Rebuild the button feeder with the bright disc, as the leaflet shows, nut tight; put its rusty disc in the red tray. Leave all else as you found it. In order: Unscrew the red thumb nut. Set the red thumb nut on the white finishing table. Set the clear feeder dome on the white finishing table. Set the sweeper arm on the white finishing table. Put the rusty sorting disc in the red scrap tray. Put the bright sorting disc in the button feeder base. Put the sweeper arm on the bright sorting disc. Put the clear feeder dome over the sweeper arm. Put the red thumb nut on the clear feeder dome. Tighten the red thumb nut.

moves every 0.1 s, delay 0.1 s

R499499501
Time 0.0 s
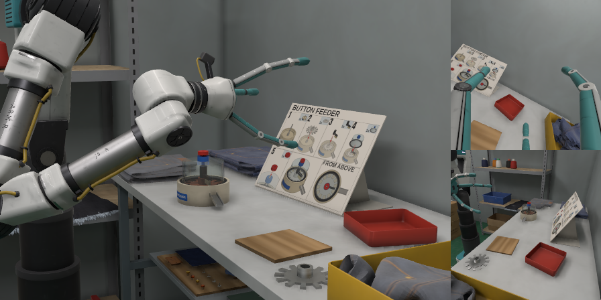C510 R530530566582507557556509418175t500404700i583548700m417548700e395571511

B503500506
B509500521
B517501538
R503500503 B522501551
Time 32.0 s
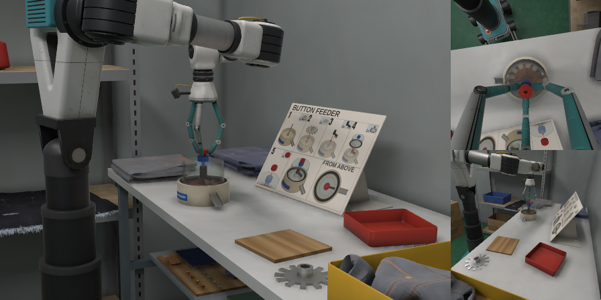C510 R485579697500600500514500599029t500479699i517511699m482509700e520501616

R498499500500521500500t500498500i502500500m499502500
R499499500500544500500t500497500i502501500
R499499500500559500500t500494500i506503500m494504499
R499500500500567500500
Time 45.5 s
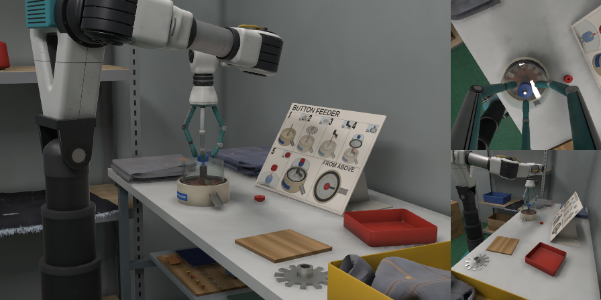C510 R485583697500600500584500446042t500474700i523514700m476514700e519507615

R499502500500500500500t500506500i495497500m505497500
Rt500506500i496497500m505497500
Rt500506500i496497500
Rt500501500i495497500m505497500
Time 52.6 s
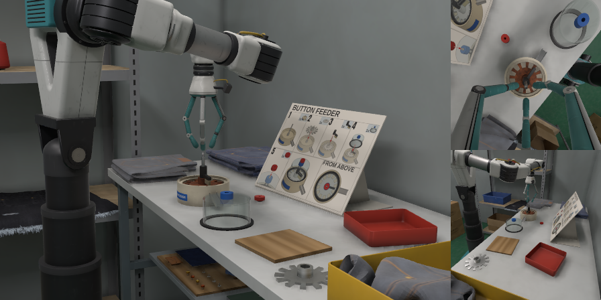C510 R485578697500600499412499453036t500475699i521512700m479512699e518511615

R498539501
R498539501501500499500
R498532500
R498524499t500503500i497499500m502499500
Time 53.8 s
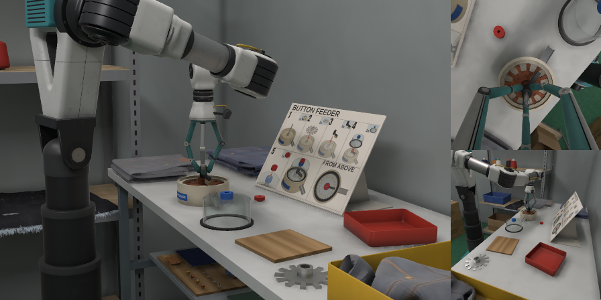C510 R485593698500600500412500453019t500486700i514508700m486509700e516519614

Rt500508497i487492495m512493496
Rt500513494i480488491m520488492
Rt500515494i478487491m521488491
Ri478487490
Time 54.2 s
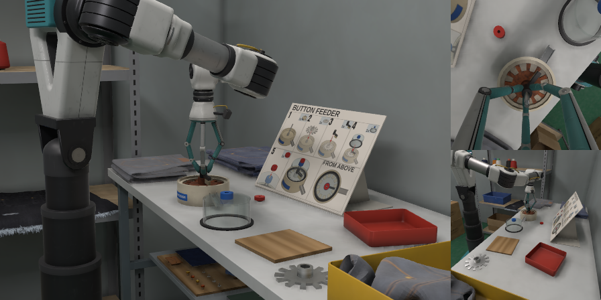C510 R485594698500600500412500453015t500488698i513507699m487507699e516519614

R499495500i479488491m520490492
R498489500
R498477500
R498463500
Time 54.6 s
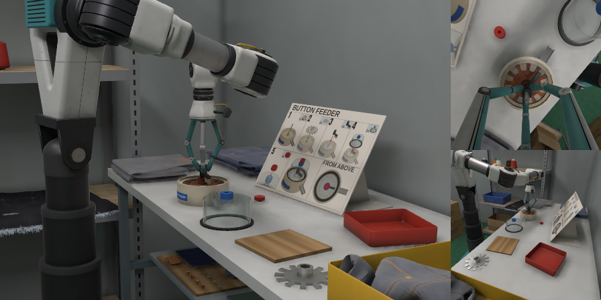C510 R485590698500600500412500453015t500488698i513507699m487507699e516518614

R499452500
R499446500m521491492
R505448496499497499500
R515454490497490497500
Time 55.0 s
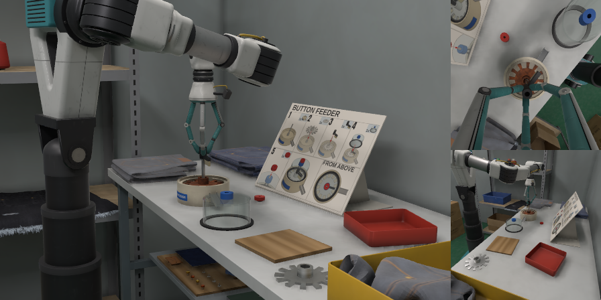C510 R486573697501600500412501452015t500488698i513508699m488507699e518510615

R530466482495485495500
R543480473494481494500
R553492466494480493500
R558497463494479493500
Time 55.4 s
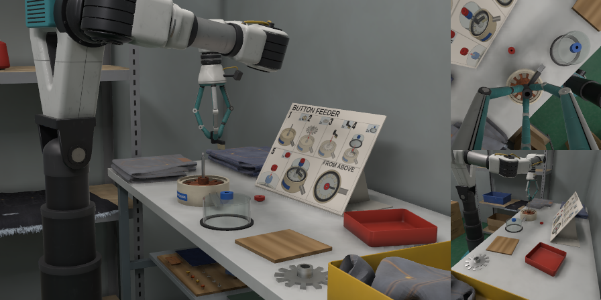C510 R498567690507600495423502437015t500488698i513508699m488507699e524502609

R559501462494479493500
R558504463493479492500
R553511466493478492500
R547521470493477492500i478488491m521491491
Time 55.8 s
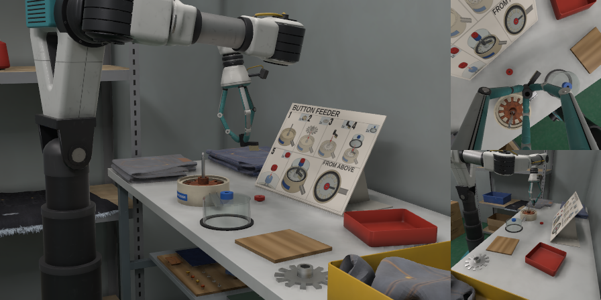C510 R519568677517598491440503420015t500488698i513508699m488507699e531499597

R538533475493477492500
R528545481493477492500
R517556487493478492500
R508565493494478492500
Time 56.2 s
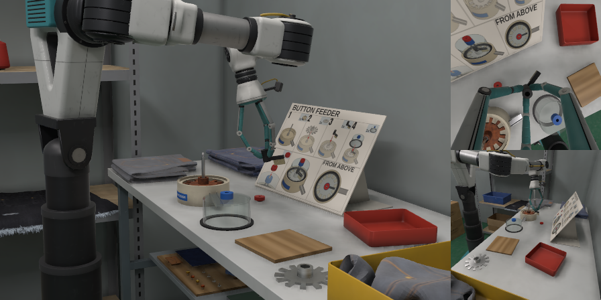C510 R531584669529595489466500406015t500488698i513508699m488508699e533501592

R502568496494479493500
R499566499495481493500
R498555500496484494500
R497542500498489496500
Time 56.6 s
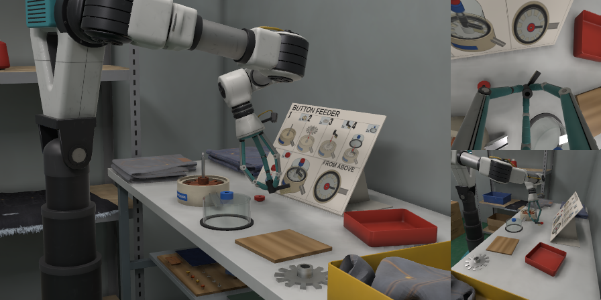C510 R532603669537592490485496401015t500488698i513508699m488508699e530510594

R498526500t500506498i488494496m511496496
R498515499t500499500i500500501m500500501
Ri501500500m499500500
R498502500t500499500i501501500m499501500
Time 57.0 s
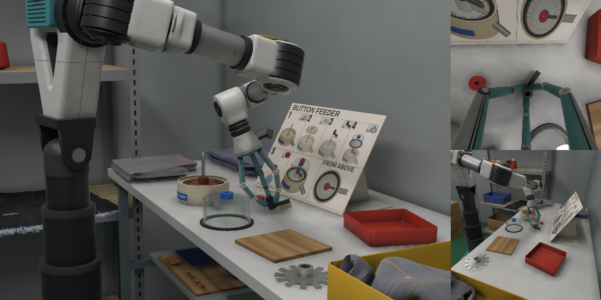C510 R532610669539592492490495401019t500486699i515508700m486508700e529513595

Rt500498500i502501499m499501499
R499500500t500497500m498501500
Rt500492500i507504500m494503500
Rt500492500i508505500
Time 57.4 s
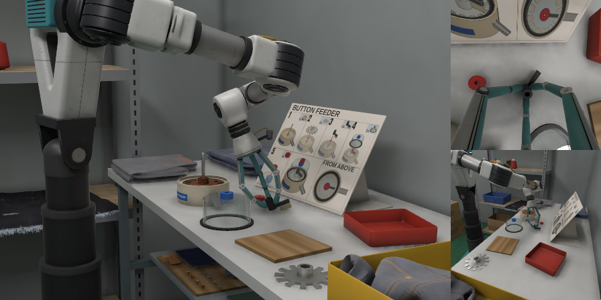C510 R532610669539592492490496401025t500482699i517510699m484510699e529513595

Rt500494501m495502500
hold
Rt500499501i499500500
Ri498499500
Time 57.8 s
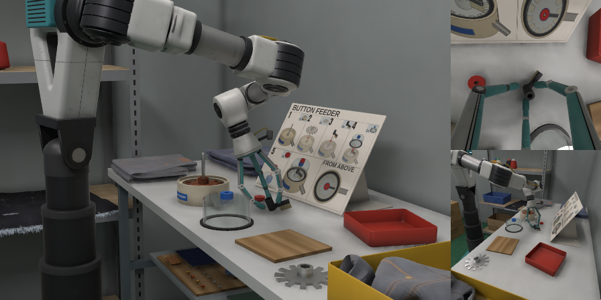C510 R532610669539592492490496401037t500476700i523514699m479512699e529514594

R498497500t500495500i502501500m496503500
R496492501
R493482501m497502500
R490467502500500501500
